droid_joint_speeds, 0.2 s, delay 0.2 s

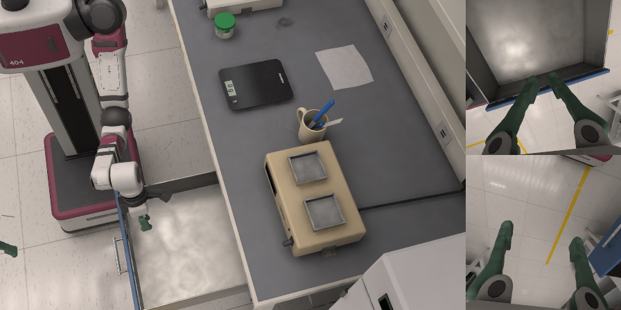R joints 53 6 63 11 -114 13, 562 -212 218, 0 0 -100, 0 100 0, 100. L joints 40 -3 79 -5 -104 -76, 553 191 187, 23 6 -97, 97 4 23, 16. Torso joints 732. Camera 1093 244 1530, -45 16 -88, 26 96 4

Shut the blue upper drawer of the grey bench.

[0.00, 0.00, 0.00, 0.00, 0.00, 0.00, 0.00, 0.11, -0.23, -0.48, 0.35, -0.03, 0.28, 0.84, 0.000]
